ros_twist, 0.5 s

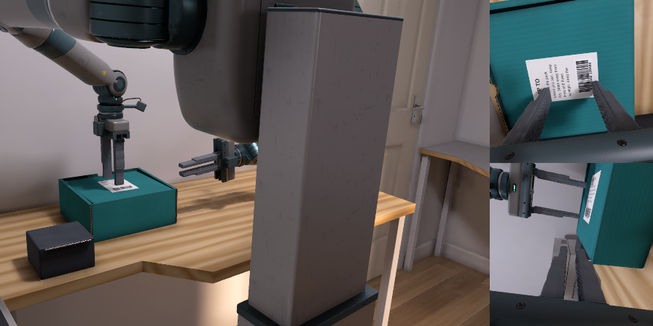R 497 -156 151, 4 100 -9, -1 -9 -100, 14. L 590 17 130, -4 0 -100, -100 5 4, 66. Base. Camera -571 583 547, 71 -65 -27, -66 -75 6

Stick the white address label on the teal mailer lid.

right_twist: {linear: {x: 0.001, y: 0.000, z: 0.000}, angular: {x: 0.00, y: 0.00, z: 0.00}}
right_gripper: {position: 0.014}
left_twist: {linear: {x: 0.007, y: 0.005, z: -0.038}, angular: {x: 0.00, y: 0.00, z: 0.00}}
left_gripper: {position: 0.066}
cmd_vel: {linear: {x: 0.000, y: 0.000}, angular: {z: 0.000}}
